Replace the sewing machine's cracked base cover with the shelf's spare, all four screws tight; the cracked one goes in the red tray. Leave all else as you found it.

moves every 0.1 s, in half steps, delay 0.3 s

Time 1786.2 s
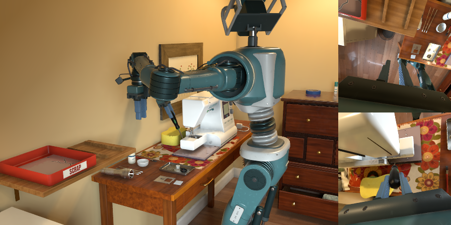C512 R498604721541591502467517407025e549544712 L470573573500600500547500588024e494531503

R462480461506498497500
R472476456494470501500
R481472449480436502500
R495464442472414503500e517472529
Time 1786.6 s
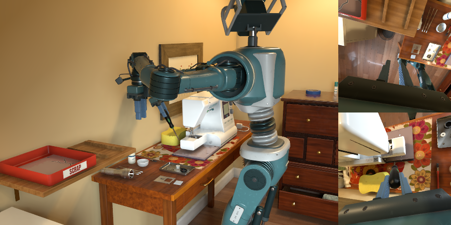C512 R490601714542590506467521408025e542542703 L470573573500600500547500588024e494531503

R504458435470404505500e524458540
R510458431472404503500e519448532
R512460431478406500500e516454519
R518464432482408500500e516462517
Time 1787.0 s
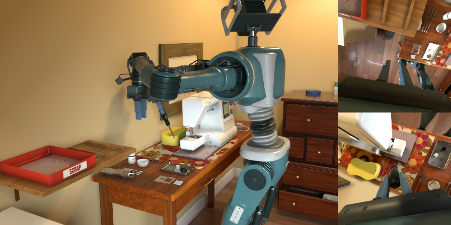C512 R487594703536592513516508402025e541538702 L470573573500600500547500588024e494531503

R526470437482410498500e520476520
R541476446482412496500
R554486453481412494500
R562490456483414493500
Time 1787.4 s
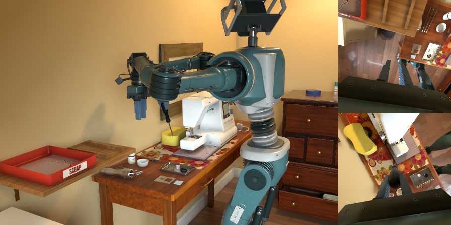C512 R491586688523595520577495437025e545529708 L470573573500600501547499588024e494531503

R564492456483414493500
R564492456485414493500
R564492456489414493500
R564494456491414493500
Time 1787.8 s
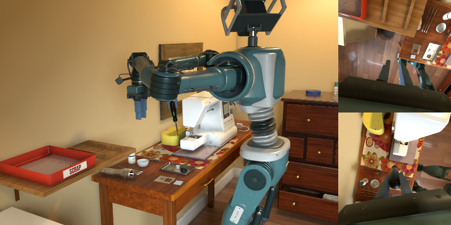C512 R504583676512597520599487507025e553526716 L470573573500600501547499588024e494531503

R564494456493414495500
R566494456495414494500
R560494458495418494500
R538496474498448496500
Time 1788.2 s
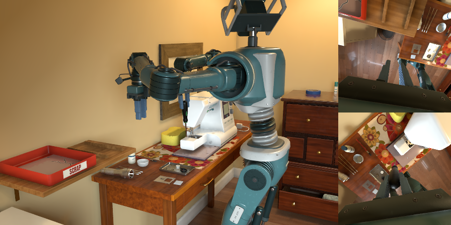C512 R519581666503598519573485567025e557526719 L470573573500600501547499588024e494531503

R513500491
hold
hold
R491496495486498505500 L512504517501486494503
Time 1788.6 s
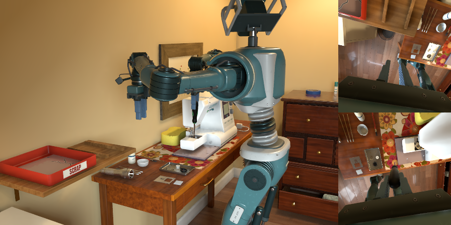C512 R527581660498598518540485590025e558526720 L470573573500600501547500588024e494531503

R483496489473496511500 L523508534505474486505
R479498490467498513500 L526508544504470482500
R479500488467498513500 L526508544504468482500
R479502486467496513500e545524528 L526508542507468483500
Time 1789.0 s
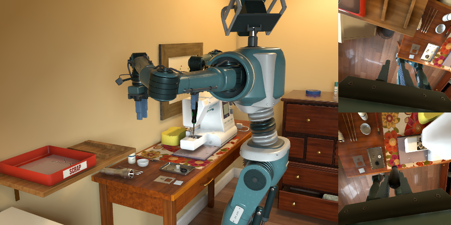C512 R525580659494600508540495592025e561528722 L472574576505600502538496592029e492531505

R481506486467496515500e546526524 L526508542507470483505
R481510486467498515500 L526508542505470484500
R479514486467500513500 L526508544504468482500e487500515
R476516484467502513500 L524506542506468481500
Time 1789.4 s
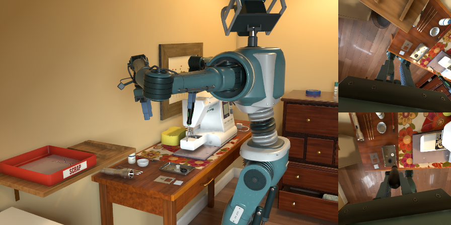C512 R521581656484597483536522590025e571534728 L478575586517598509514489598034e488533510

R478520484467502513500 L524508542507470483505
R478524482467502511500 L526508544507470483500
R476524482465504509500 L524506544507470483500
R474528480465508507500 L524506544505470484500
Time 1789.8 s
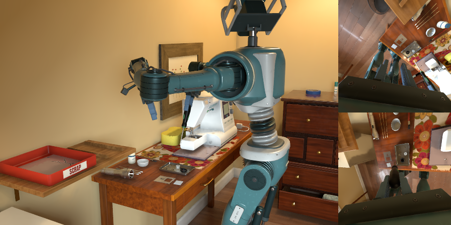C512 R517584653476589462534544583025e577540730 L482577594525595516492485599038e486533513

R476528478467510507500 L524506542505468484505
R487518487478506504500 L524508542507468483500
R496506496 L522506544507470483500
L522506544506470481500
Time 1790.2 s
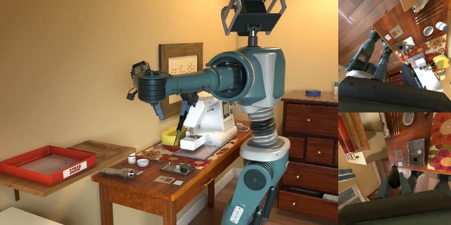C512 R511590649469575442533566567025e584549731 L488578604532591526468484593043e484535516

L522506544506468481505
L524506544505470484500
L524506542505470484500
L522506542507468483500e497504506
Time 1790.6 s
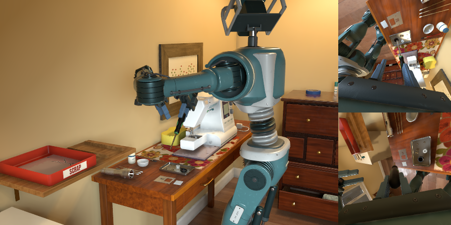C512 R510591648467571438534571562025e586553731 L493580614536585538444487582048e483537518

L520506542507468483505
L520508544507470483500
L520510542505470484500
L520514540505476488500
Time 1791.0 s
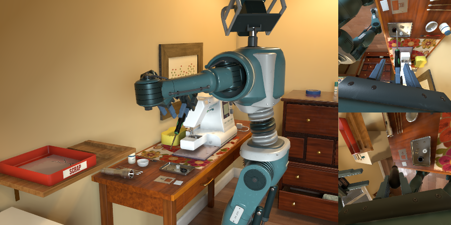C512 R510591648467571438534571562025e585553731 L498582624536578552423493564054e481539521

L520520538503484492500
L519528534501492494500
L517532533502496498500
L517534531
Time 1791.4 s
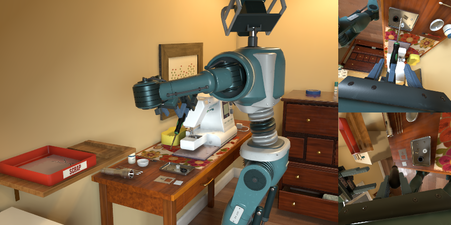C512 R510591648467571438534571562025e585553731 L502585633533573560413499549054e479542526

L517536531
L515534529
L512530525
L509520515
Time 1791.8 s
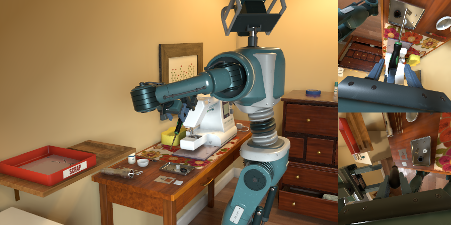C512 R510591648467571438534571562025e585553731 L506592640533572561412500548054e477547533

L505510508e497498512
L502504504
hold
hold
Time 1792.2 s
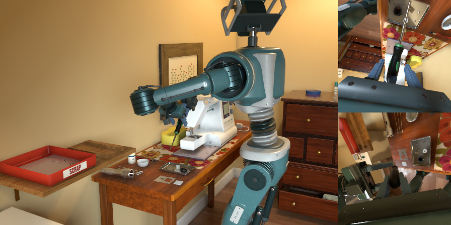C512 R510591648467571438534571562025e585553731 L508597644533572561412500547054e476549537

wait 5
L502500500500500500491
hold
hold
hold
